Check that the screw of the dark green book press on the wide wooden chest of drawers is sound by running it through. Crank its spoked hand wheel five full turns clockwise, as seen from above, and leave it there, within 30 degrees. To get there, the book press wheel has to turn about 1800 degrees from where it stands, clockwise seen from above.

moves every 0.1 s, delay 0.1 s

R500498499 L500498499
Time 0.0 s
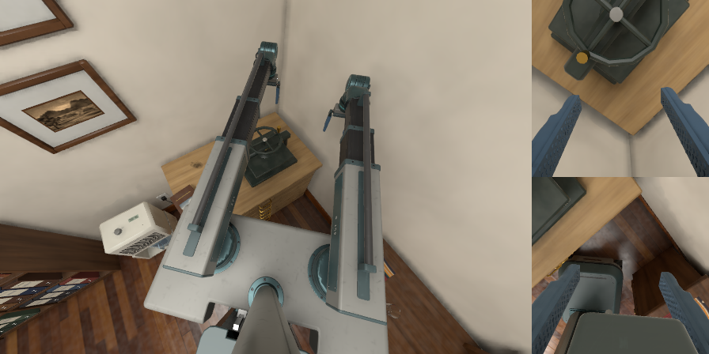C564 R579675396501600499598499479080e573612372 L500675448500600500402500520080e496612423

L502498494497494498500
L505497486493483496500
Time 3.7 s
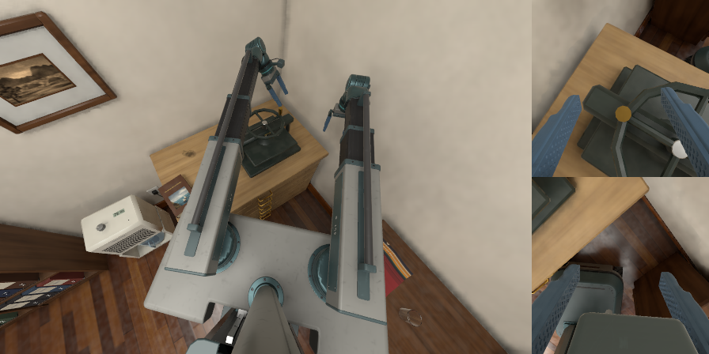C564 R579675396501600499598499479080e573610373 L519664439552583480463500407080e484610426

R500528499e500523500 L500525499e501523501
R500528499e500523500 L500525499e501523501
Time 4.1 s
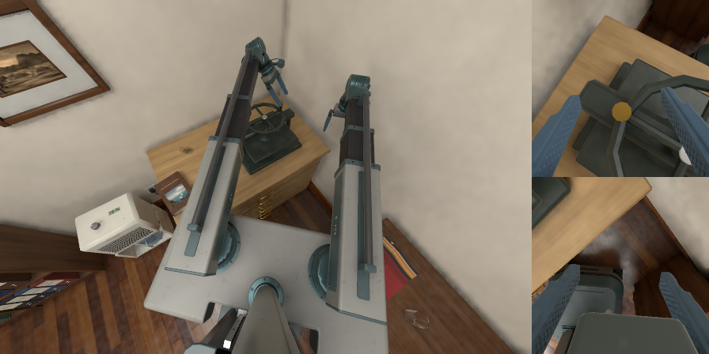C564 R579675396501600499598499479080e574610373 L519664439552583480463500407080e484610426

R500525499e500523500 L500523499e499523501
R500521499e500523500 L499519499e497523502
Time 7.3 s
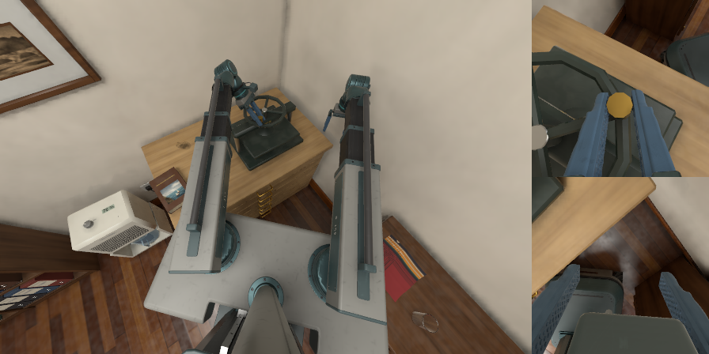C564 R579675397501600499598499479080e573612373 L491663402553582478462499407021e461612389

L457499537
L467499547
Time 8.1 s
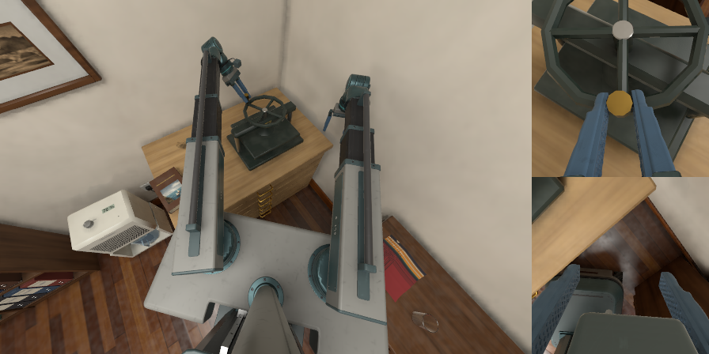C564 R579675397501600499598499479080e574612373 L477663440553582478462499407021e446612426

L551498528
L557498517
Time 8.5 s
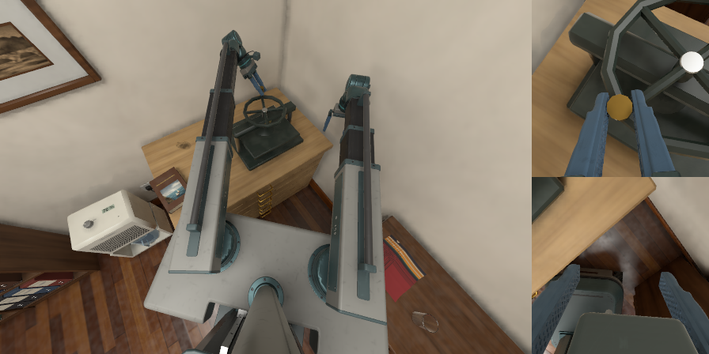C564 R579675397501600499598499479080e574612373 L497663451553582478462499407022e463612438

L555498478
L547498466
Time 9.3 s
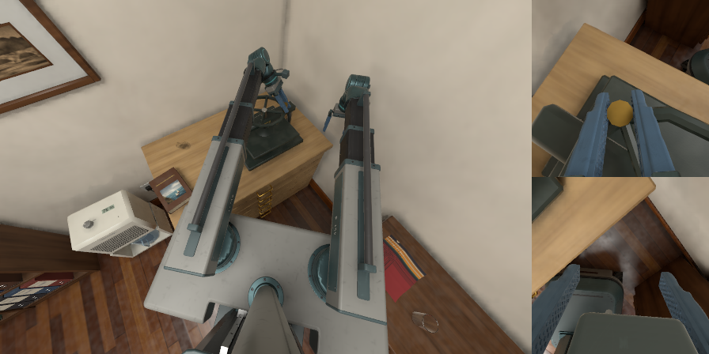C564 R579675396501600499598499479080e573612372 L523664419553582479463500407022e487612409

L459498455
R500498499 L451498465
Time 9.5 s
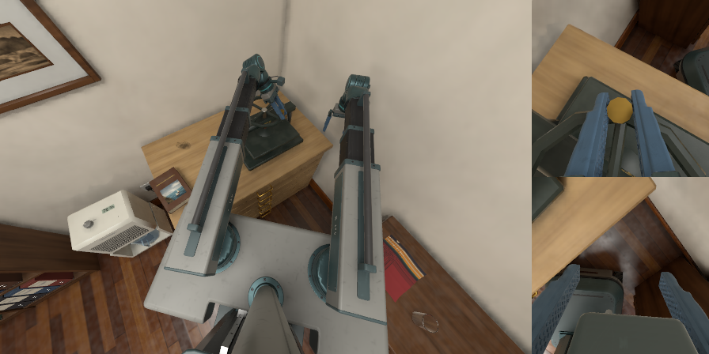C564 R579675396501600499598499479080e573612373 L517663409553582479463500407021e483612399

L447498477
L443498490
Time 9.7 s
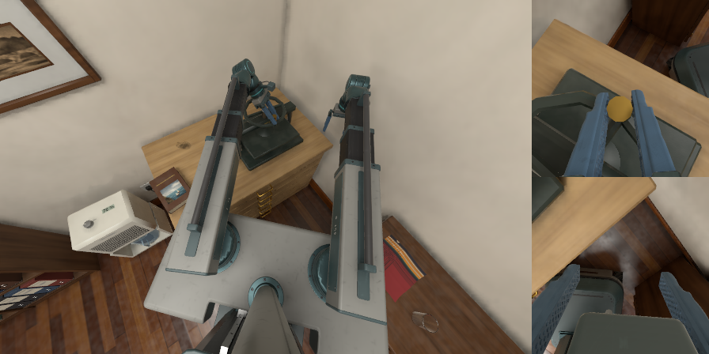C564 R579675396501600499598499479080e573612373 L507663402553582479463500407021e475612391

L443499502
L445499515
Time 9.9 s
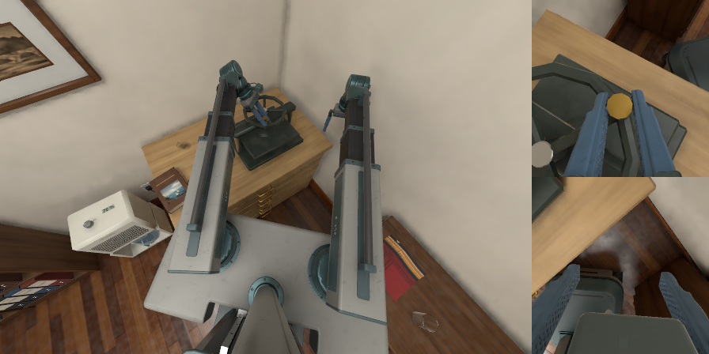C564 R579675396501600499598499479080e573612373 L495663401553582478463500407022e465612389

L450499528
L458499539
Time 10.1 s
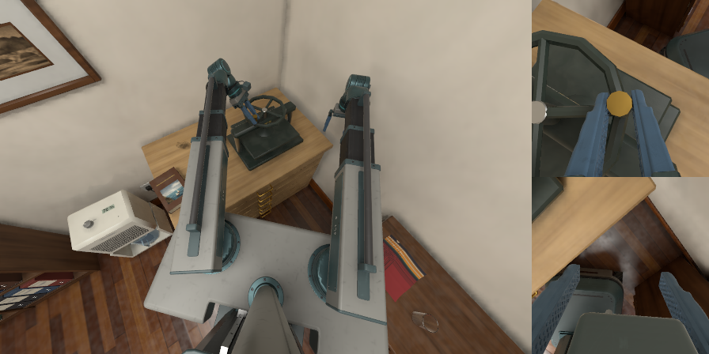C564 R579675396501600499598499479080e574612373 L485663405553582478463500407021e456612391

L469499548
L482499555
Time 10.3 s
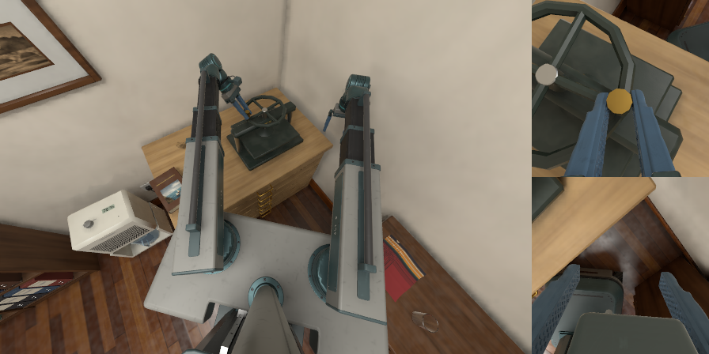C563 R579674397501600499598499479080e574612373 L476663413553582478463500407021e448612399

L494499551
L501499531
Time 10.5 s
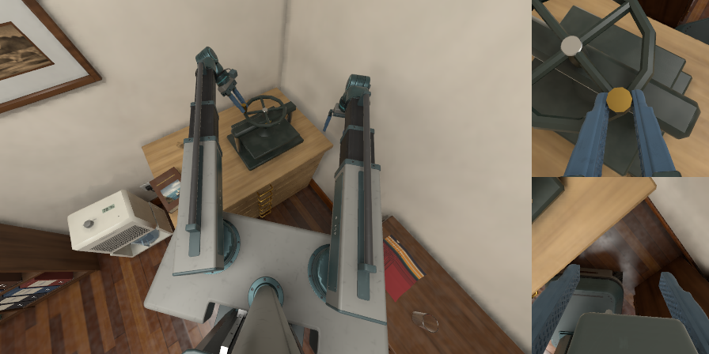C563 R580674397501600499598499479080e574612373 L473663424553582478462499407021e444612410

R500499499
hold
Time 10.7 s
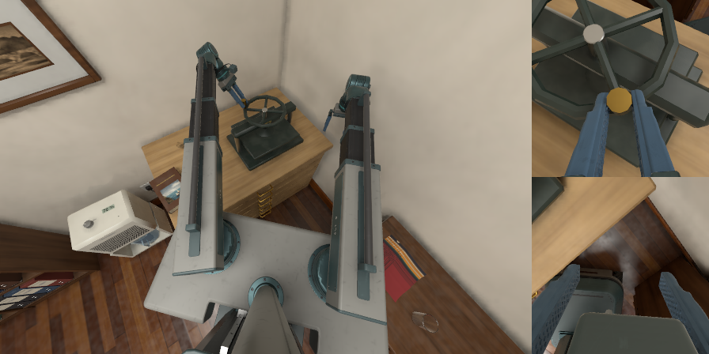C564 R579675397501600499598499479080e574612373 L472663429553582478462500407021e443612417

hold
L511499521
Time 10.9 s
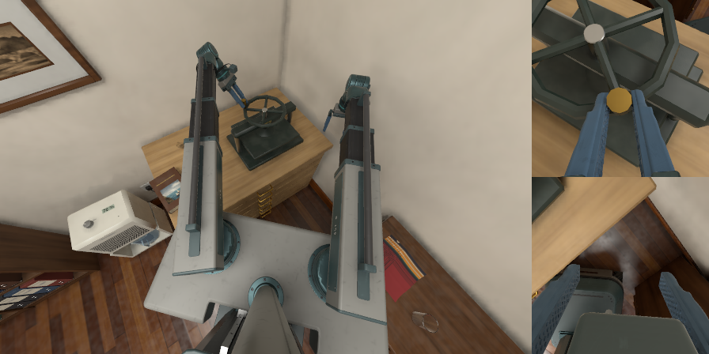C564 R579675396501600499598499479080e574612373 L472663429553582478463500407021e443612417

L520499542
R501499500 L534499550
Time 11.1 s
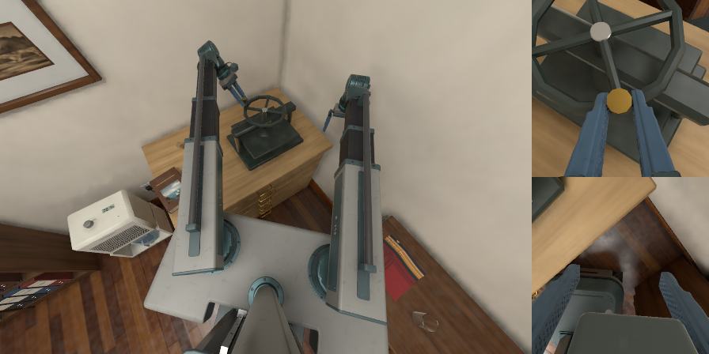C563 R579674397501600499598499479080e574612373 L474663434553582478463500407022e444612420

L544499541
R501499499 L552498529
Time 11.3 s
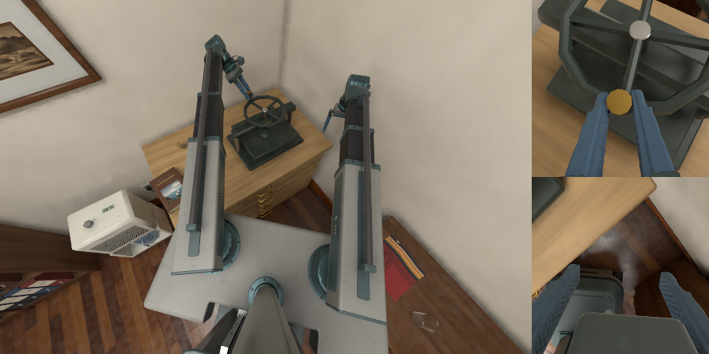C564 R579675397501600499598499479080e574612373 L480663444553582478463500407021e448612430

L557498519
L559498505
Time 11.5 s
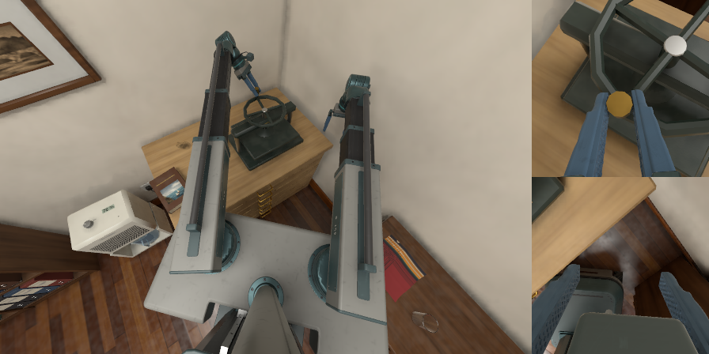C564 R579675397501600499598499479080e574612373 L491663450553582478463499407021e457612437

L558498492
L555498479
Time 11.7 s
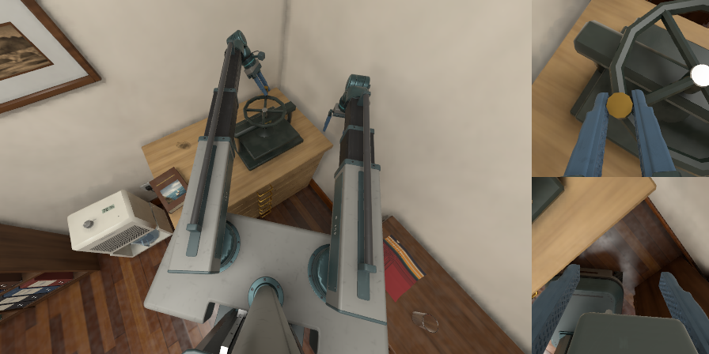C564 R579675397501600499598499479080e574612373 L502664450553582478463500407022e467612439

L550497468
L540497456
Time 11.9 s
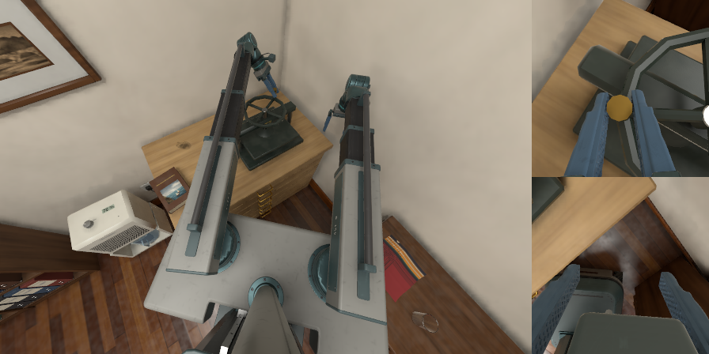C564 R579675396501600499598499479080e574612373 L513664446553582479463500407022e477612435

L529497448
L515497442
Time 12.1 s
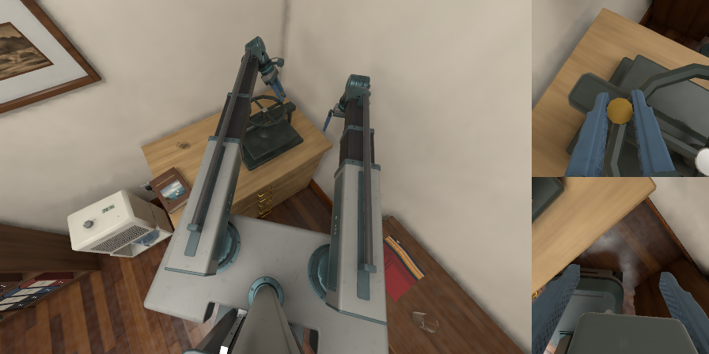C564 R579675396501600499598499479080e573612372 L521664437553582479463500407021e484612427

L501497440
L486497442
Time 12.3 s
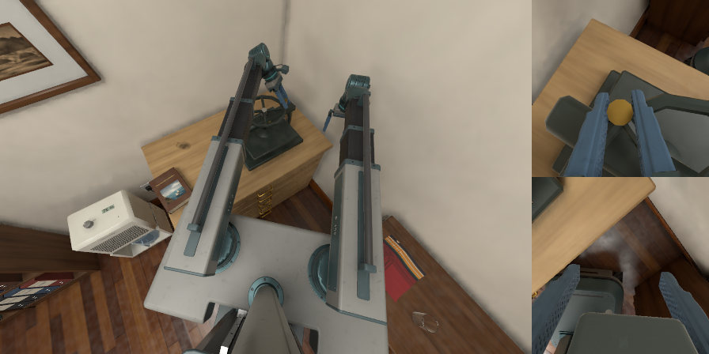C564 R579675396501600499598499479080e573612372 L524664426553582479463500407021e487612416

L473497445
R500498499 L461498454
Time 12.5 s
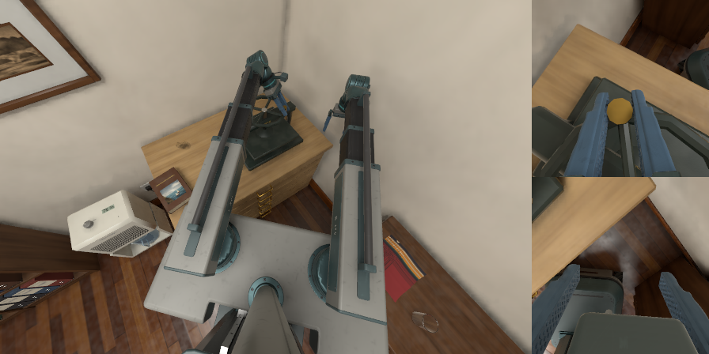C564 R579675396501600499598499479080e573612372 L521664414553582479463500407022e485612405

R500498499 L454498463
L448498475
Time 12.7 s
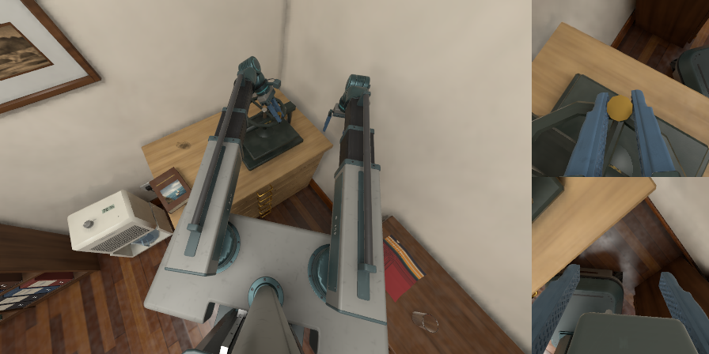C564 R579675396501600499598499479080e573612373 L513663405553582479463500407022e479612395

L444498486
L442499501
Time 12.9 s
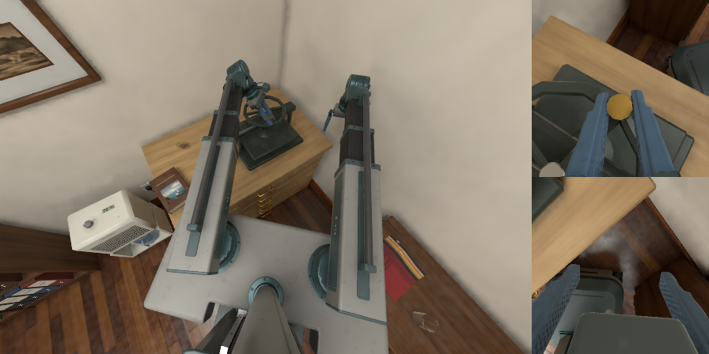C564 R579675396501600499598499479080e573612373 L502663401553582479463500407021e471612389

L444499513
L450499526
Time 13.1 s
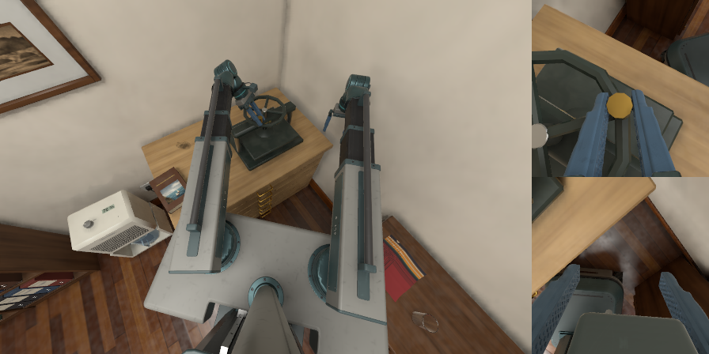C564 R579675396501600499598499479080e573612373 L490663402553582478463500407021e461612389

L458499537
L468499548
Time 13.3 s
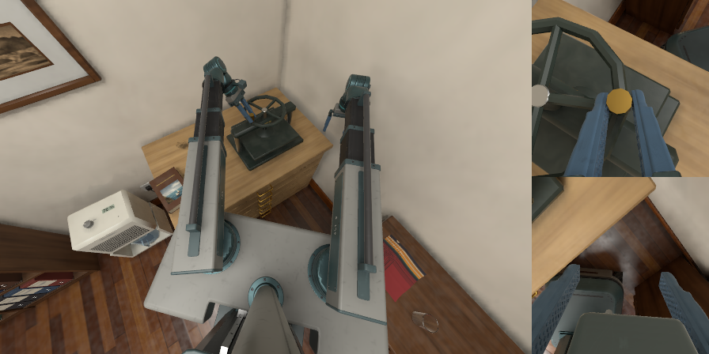C563 R579675397501600499598499479080e574612373 L481663408553582478463499407022e452612394

L480499555
L495499559
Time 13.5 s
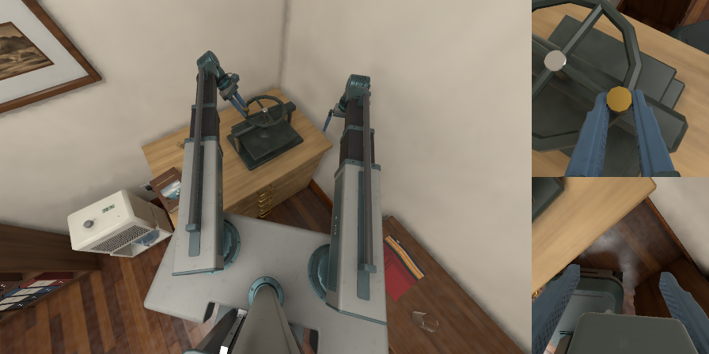C563 R579674397501600499598499479080e574612373 L474663417553582478462499407022e446612403

L509499560
R500499499 L523499554
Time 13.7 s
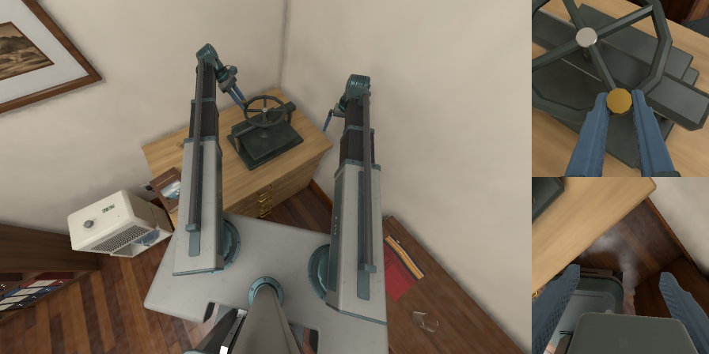C564 R580674397501600499598499479080e574612373 L473663429554582479463500407021e444612415

R500499499 L533499549
L544499539
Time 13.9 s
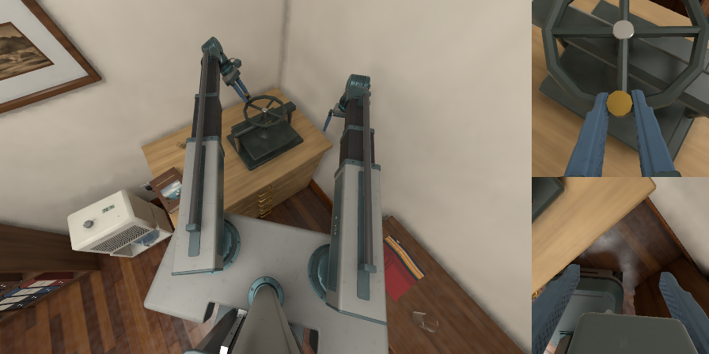C564 R579674397501600499598499479080e574612373 L477663440553582478462499407021e446612426

L552499528
L557498516
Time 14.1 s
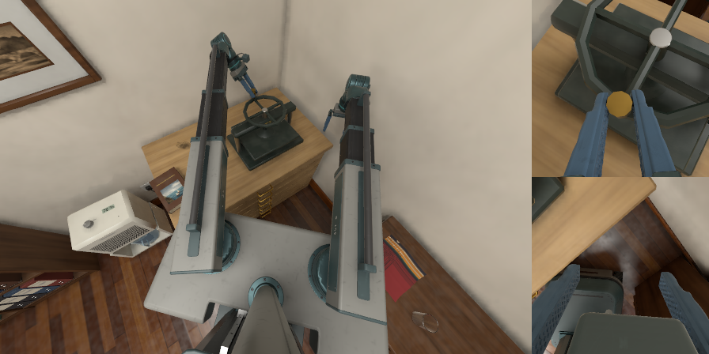C564 R579675397501600499598499479080e574612373 L486663448553582478463499407022e453612435

L559498504
L557498490
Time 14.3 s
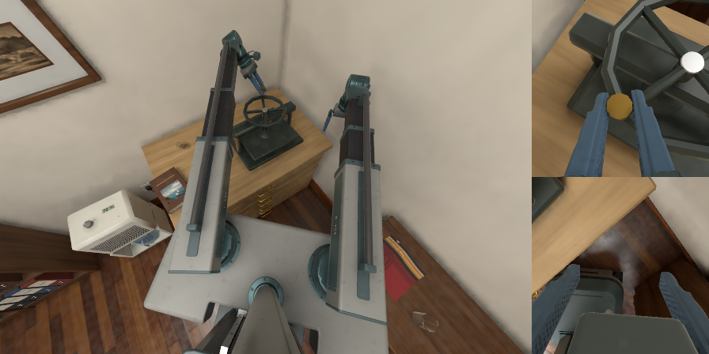C564 R579675397501600499598499479080e574612373 L498663451553582478462500407022e463612439

L554498478
L547498465
